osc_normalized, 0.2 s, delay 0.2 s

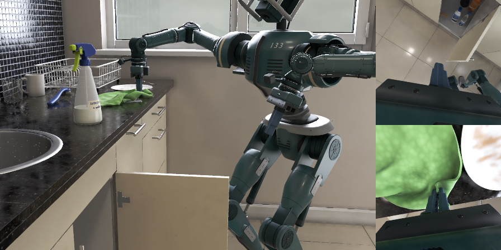R 334 -522 883, -1 0 -100, -70 -71 0, 4. L 382 269 878, 38 -18 -91, -42 -91 0, 0. Camera 1289 1034 1180, -60 -76 -24, -79 62 0

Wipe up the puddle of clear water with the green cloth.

[0.091, 0.115, -0.017, 0.000, 0.000, 0.000, 0.93, 0.000, 0.000, 0.000, 0.000, 0.000, 0.000, 1.00]
